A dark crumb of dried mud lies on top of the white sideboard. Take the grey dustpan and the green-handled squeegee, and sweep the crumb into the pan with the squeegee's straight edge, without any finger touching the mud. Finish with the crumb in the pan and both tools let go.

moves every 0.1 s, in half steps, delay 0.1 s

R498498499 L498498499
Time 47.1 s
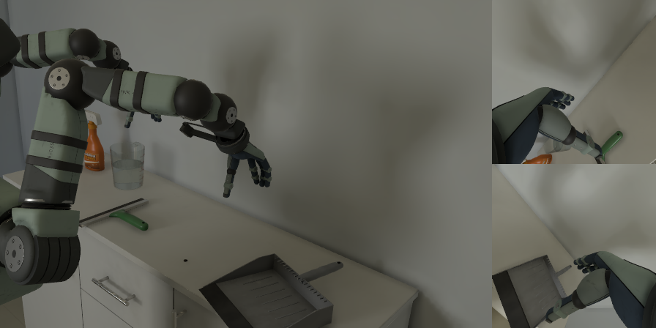C520 R503598490501600500567499574080t513490603i518589604m503590605r489590602e423545469 L436589569500600500434500425081t513510603i518411604m503411605r489410602e354548542

R500500500500498500500t500503501i500497501m500496500r500496500 L497502500500504500500t500497501i500503501m500504500r500504500
R502504501500496500500t500507501i500493501m500493500r500493500 L494508501500510500500t500493501i500507501m500507500r500507500
R505506504500494497500t500510501i500490501m500490500r500490500 L494514505500520500500t500490501i500510501m500510500r500510500
R506506505500494497500t500511500i500490500m500489500r500490500 L492520507500528500500t500489500i500510500m500511500r500510500
R508508506500492497500t500511500i500490500m500489500r500489500 L490524510500532500500t500489500i500510500m500511500r500511500
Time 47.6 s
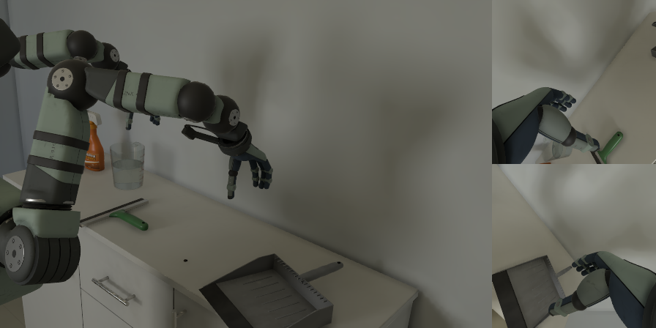C520 R504599490502600500565499576069t513498605i518580606m503581605r490581602e425545469 L435591570500600500426500432070t513502605i518420606m503419605r490419602e352549545

R511512506500490497500t500511500i500490500m500489500r500489500 L490526510501536498500t500498500i500500499m500501500r500506500
R515514507500488497500t500502500i500499500m500499500r500494500 L491526508501538498500t500488500i500507500m500504500r500506500
R518516509500486497500t500513499i500494499m500497499r500495500 L491528508500538500500t500498500i500501500m500502500r500501500
R521518509501484496500t500501500i500499500m500498500r500499500 L493528509500538500500t500497500i500505500m500505500r500503500
R521518509499484494500t500503500i500496500m500495500r500498500 L491528511498538499500t500491499i500506500
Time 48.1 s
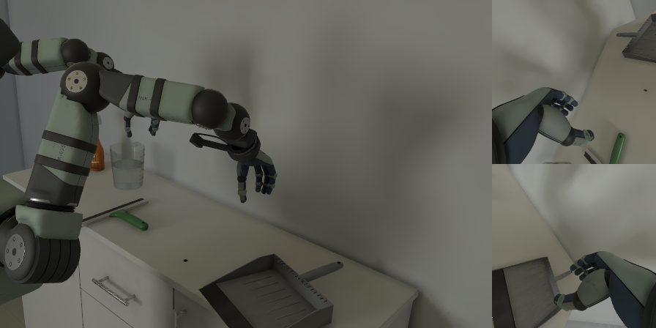C520 R508603493504600500556498583045t513512604i518569605m503571605r490569602e430546469 L433598573500600501408500460051t513491605i518428605m503427605r490428602e343554554

R521518509499484494500t500508499i500494500m500497500 L490526510498538499500t501477496i500514499m500507499
R518518509499484494500t502522495i500487498m500494499 L491528508500536500500t500499500i500501500m500501500
R518518509501484496500t500501500i500499500m500499500r500499500 L491528508500538500500t500509500i500496500
R521518509500484497500t500491501i500504500 L491528508500538500500t499514501
R521520509498484496500t499487502 L491526508500536500500
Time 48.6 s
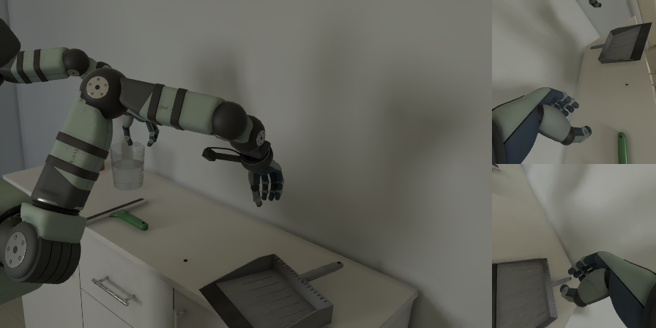C520 R514608496508600500543496590029t513522603i518562605m503566605r490567602e439548469 L432606576500600500400500494043t513487604i518432605m503431605r490430602e339560562

R521520509499484494500 L493526509500536500500
R520518510499482494500 L491526508500538500500
R520518510501482496500 L491526508500538500500
R519518508501484496500 L490528510500538500500
R519518508499484494500 L493526509500536500500
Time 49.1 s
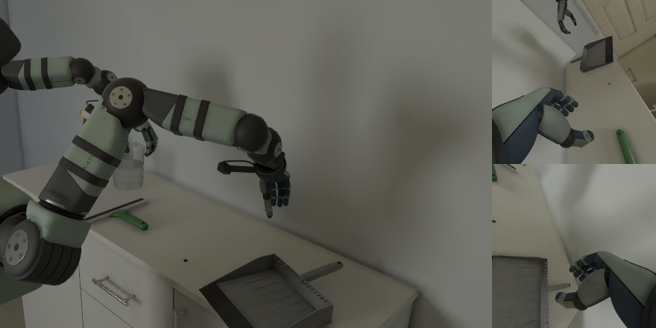C520 R520613499512599501528496596041t513512604i518566605m503567605r490567602e448552468 L430613578500600500404500528048t512491604i518431605m503430605r490430602e339565566

R521518509498484496500 L491524508500536500500
R521518509500484497500 L491524508500538500500
R521520509501484496500 L491524508500538500500
R521520509499484494500e534520489 L493522509500538500500
R518518509499484494500e535520484 L491520508500536500500
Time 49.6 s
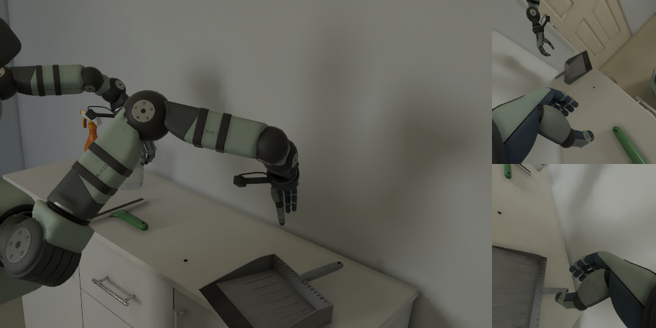C520 R526618501516599502514496599041t513512604i518566605m503567605r490567602e457557466 L428620581500600500419500559048t512491604i518431605m503430605r490430602e343567568

R518518509499484494500 L491520508500538500500
R519518508499484494500 L491518508500538500500
R520518510501484496500 L491518511500536500500
R520518510500484497500 L490518510500536500500
R521518509498484496500 L491518508500538500500
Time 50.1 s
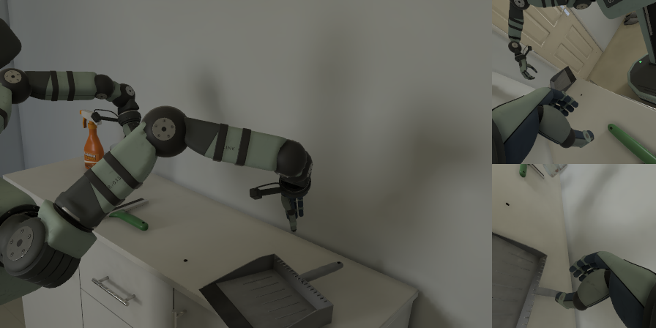C520 R532624505519598504499496600041t513512604i518566605m503567605r490567602e466562463 L426626584500600500444500583048t512491604i518431605m503430605r490430602e352569568

R519518508499484494500e536532483 L491518508500538500500
R518518509501484496500e537536478 L491518508500536500500
R520518510501482496500e538546481 L491518508500536500500
R520520510499482494500 L491518508500538500500
R520522510499484494500 L490518510500538500500
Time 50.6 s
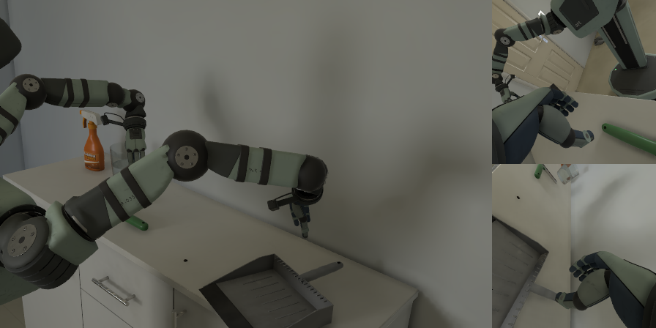C520 R538629507522597506483498598041t513512604i518566605m503567605r490567602e475572459 L424631586500600500475500597048t512491604i518431605m503430605r490430602e362572567

R518522509499484494500e539560482 L490520510500538500500
R518524509501484496500e539568479 L490520510500538500500
R518528509501484496500e538582484 L489522507500538500500
R520532510499484494500e532586492 L491524508500536500500
R518534509499484494500 L490530510500536500500
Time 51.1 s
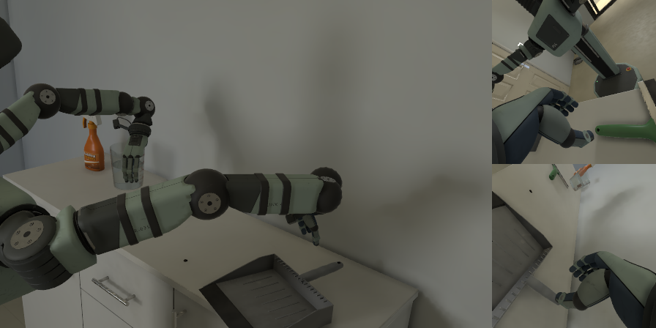C520 R545636511525596509468499595041t513512604i518566605m503567605r490567602e485588454 L422636589500600499510501599048t512491604i518431605m503430605r490430602e371578566

R517536508501484496500 L489538511500538500500e538536494
R514536508502486497500 L488542509500538500500
R511536509502488497500 L489548507501536498500
R509532507501490496500 L490554510503536500500
R506528505501490496500 L490558510502536501500
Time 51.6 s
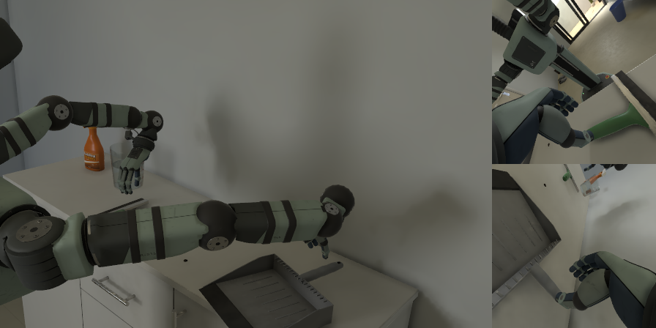C520 R550646513526596513456500590041t513512604i518566605m503567605r490567602e488603455 L421647592500600500543500590048t512491604i518431605m503430605r490430602e378585565

R504522505500492497500 L491556508500534500500
R502518504501494498500 L491550505500528500500
R499512502 L492538504501520498500
R496506499 L493522502501512498500
hold
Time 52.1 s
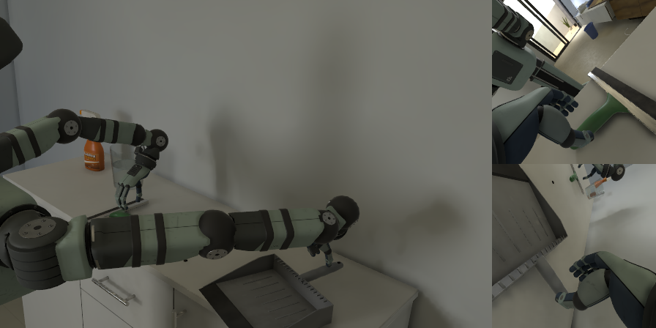C520 R552652514527595515451500587041t513512604i518566605m503567605r490567602e488609458 L419660594500600500564500577048t512491604i518431605m503430605r490430602e383593564

hold
hold
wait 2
L494498498
L492498497
hold
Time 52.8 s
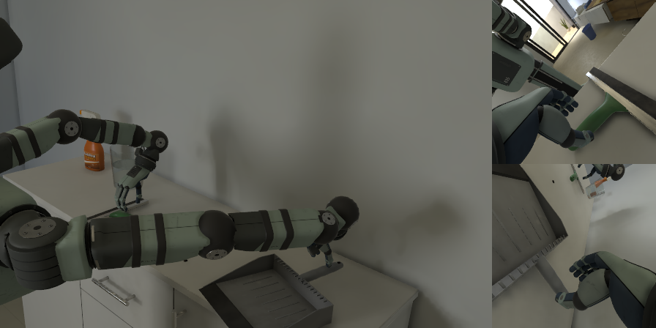C520 R552652514527595515452500587041t513512604i518566605m503567605r490567602e488610458 L419660594500600500565500576048t512491604i518431605m503430605r490430602e384593564

hold
hold
R484510498498498499500 L495510496
R474524498 L495524496
R472538496e502512491 L495532496
R475546496 L497532498
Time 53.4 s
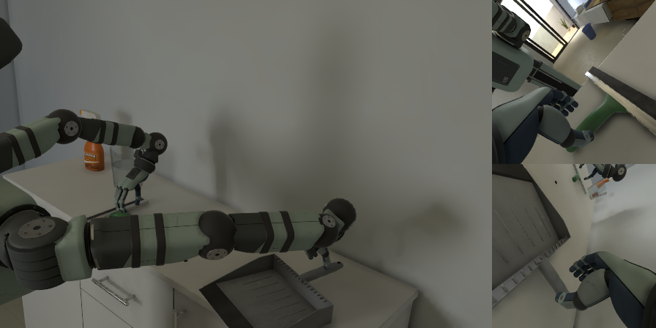C520 R551654514527595515451501587041t513512604i518566605m503567605r490567602e488609456 L419663594500600500565500576048t512491604i518431605m503430605r490430602e384594564

R482544497 L496530499
R490534500 L496526499
R493518499 L496514499500500500500
hold
hold
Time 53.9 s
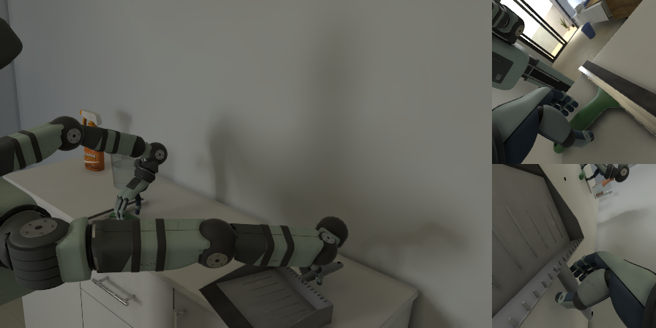C520 R548664514527595515451501587041t513512604i518566605m503567605r490567602e489613456 L419670594500600500565500576048t512491604i518431605m503430605r490430602e385598564

hold
R494498498
R494496498
R494482498
R496466499
R504458505
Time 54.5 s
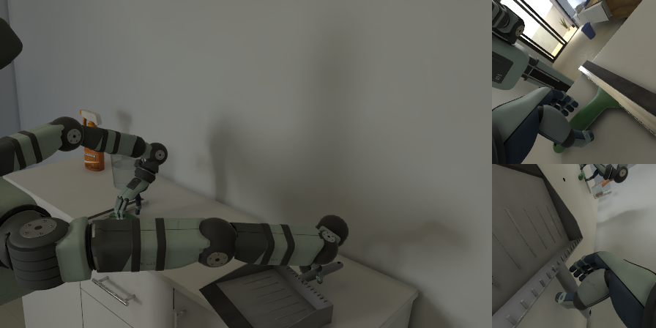C520 R548662514527595515451501587041t513512604i518566605m503567605r490567602e489612456 L419670594500600500565500576048t512491604i518431605m503430605r490430602e385598564

R511462509
R510492510
R505524506500498500500
R500536503
R496530499
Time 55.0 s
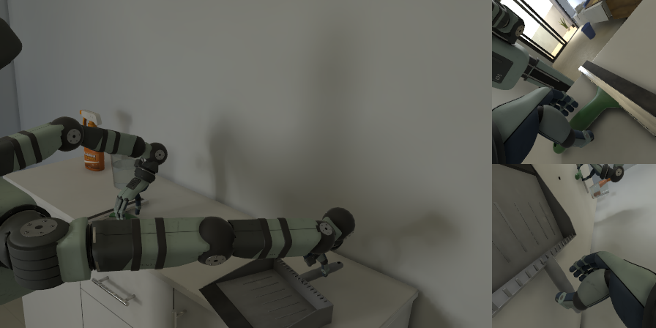C520 R551660516526595515450500587041t513512604i518566605m503567605r490567602e488613459 L419670594500600500565500576048t512491604i518431605m503430605r490430602e385598564

R494516498
hold
hold
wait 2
L497502498
L497506498
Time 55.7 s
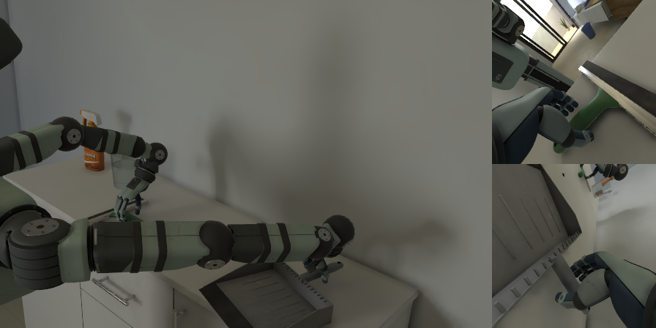C520 R552664516527595515450500587041t513512604i518566605m503567605r490567602e488616460 L419670594500600500565500576048t512491604i518431605m503430605r490430602e385598564

L496508499
L496508499
L496508499
L497510498
L497510498
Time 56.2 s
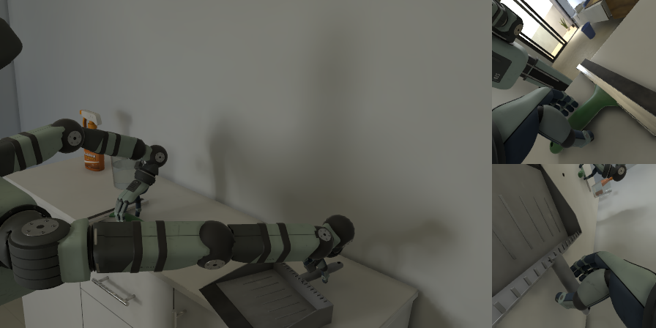C520 R552664516527595515450500587041t513512604i518566605m503567605r490567602e488616460 L419672594500600500565500576048t512491604i518431605m503430605r490430602e385600565

L497510498
L496498499
Li500499500
hold
L497500498
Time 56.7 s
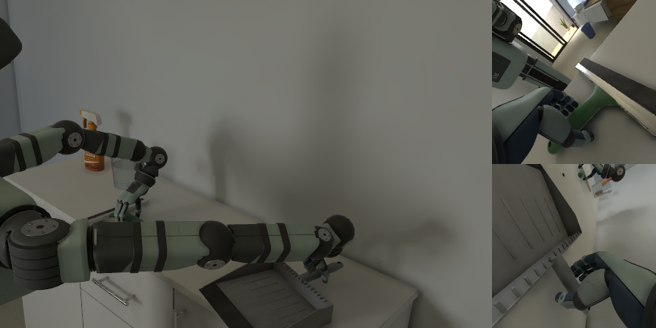C520 R552664516527595515450500587041t513512604i518566605m503567605r490567602e488616460 L419673594500600500565500576048t512491604i518431605m503430605r490430602e385601565

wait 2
Rt500502500i500499500m500499500r500499500 Lt500498500i500501500m500501500r500501500
Rt500505500i500496500m500496500r500495500 Lt500495500i500505500m500505500r500505500
Rt500505500i500495500m500495500 Lt500494500
Rt500505500m500495500r500495500 Lt500495500i500505500m500505500r500505500
Rt500504500i500496500m500495500r500495500 Lt500496500i500505500m500505500r500505500
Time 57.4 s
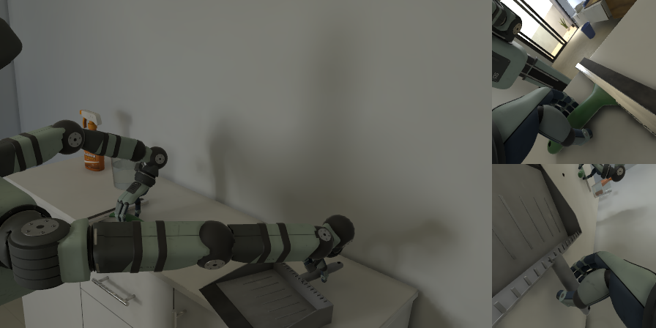C520 R552664516527595515450500587033t513517604i518562605m503563605r490563602e488616460 L419673593500600500565500576040t512487604i518435605m504434605r490434602e385601565

Rt500504500i500496500m500495500r500495500 Lt500496500i500505500m500505500r500505500
Rt500504500i500496500m500495500r500495500 Li500505500m500505500r500505500
Rt500504500i500496500m500495500r500495500 Lt500496500i500505500m500505500r500505500
Rt500504500i500496500m500495500r500495500 Li500505500m500505500r500505500
Rt500504500i500496500m500495500r500495500 Lt500496500i500505500m500505500r500505500
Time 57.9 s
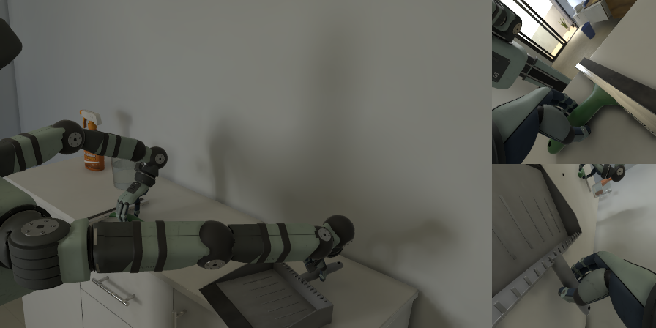C520 R552664516527595515450500587021t513522605i518557605m503555605r490555602e488616460 L419673593500600500565500576028t512482604i518441605m504441605r490441602e385601565

Rt500499500i500496500m500501500r500494500 Lt500501500i500505500m500503500r500501500
Ri500496501m500501500r500500499 Lt500496499i500502499m500501499r500501500
Rt500506499i500499500m500498500r500498499 Lt502480495i500509497m500505498r500503499
Rt502523493i500492497m500493498r500497499 Lt503466488i499516494m500508497r500505498
Rt504535485i499485493m500489496r500496499 Lt504462483i499520492m500511496r500506498
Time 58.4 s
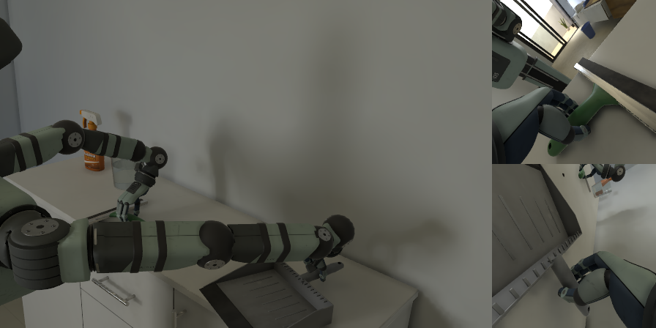C520 R552664516527595515450500587019t513522605i518553606m503554606r489553602e488616460 L419673593500600500565500576024t513481604i518444605m504444605r489444602e385601565

Rt505538480i499480491m500488494r501494498 Lt504464484i499521492
Rt505537481r501493497 Lt502481491i500517493m500509497
Rm501488494 Lt501488496i500518493r500502500
Rt504536481i500479491 Lt501492498i501516494m500502500
Rr500495498 Lt501494499i502514495m500499501r500500501
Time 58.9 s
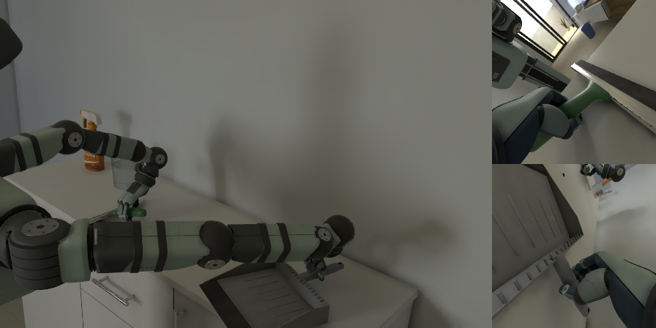C520 R552664516527595515450501587015t514525604i517553605m502553605r490552602e488616460 L419673593500600500565500576000t513462599i516453603m503457601r489450601e385601565

Lt500500501i501509498m500497502
Lt500494498i499509497m500498501r500501500
Lt501496499i498505499m500498501r500501500
Lt502492498i499507498m500501501
Lt502493498
Rt501532485i499482493m501490496 L496490499t502496500i500505499m500501501
